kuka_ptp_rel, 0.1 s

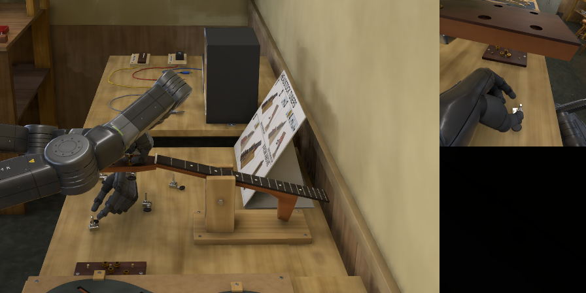R joints 110 2 -76 39 123 -112 -92, 536 -3 194, 0 0 -100, -80 61 0, 1, tips 18 34 106, 19 57 107, 7 44 71, -10 40 63, -21 40 57. L joints 76 25 -58 73 117 -92 -18, 460 49 51, -69 -12 -72, -17 98 1, 14, tips 15 -26 124, 15 -68 125, 6 -44 74, -10 -40 66, -21 -39 59. Torso joints 176. Base. Camera 295 -1468 865, 28 88 -39, 96 -30 2

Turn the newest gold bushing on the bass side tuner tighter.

R: PTP_REL {A1 -0.42, A2 3.04, A3 0.13, A4 5.18, A5 -0.37, A6 5.01, A7 7.54}
R: GRIP(0.0)
R: SET_thumb({thumb_x -0.6, thumb_y 1.7, thumb_z -0.5})
R: SET_index({index_x 0.1, index_y -1.2, index_z -0.5})
L: PTP_REL {A1 -1.72, A2 2.48, A3 1.27, A4 2.17, A5 0.76, A6 3.07, A7 3.87}
L: GRIP(11.2)
L: SET_thumb({thumb_x 0.0, thumb_y 3.7, thumb_z 1.3})
L: SET_index({index_x -0.3, index_y -2.3, index_z 0.8})
L: SET_ring({ring_x 0.0, ring_y 0.6, ring_z 1.1})
